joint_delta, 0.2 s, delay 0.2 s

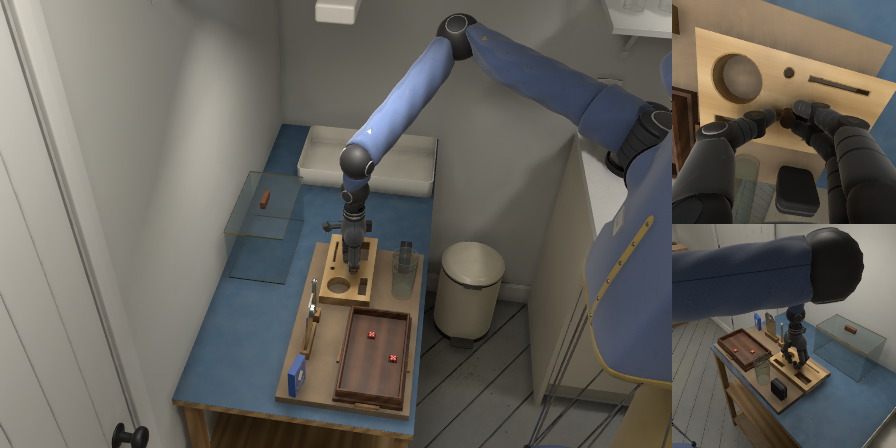R joints 101 38 -127 102 -60 2 -131, 750 -270 78, 0 0 -100, 21 -98 0, 20, tips 0 -22 177, 15 21 178, -15 21 178. Torso joints 806. Base. Camera 577 1145 1463, 12 -75 -66, -99 -17 2

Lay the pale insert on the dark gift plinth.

R500500500500500500500485t500508500i500492500m500492500 B500500500
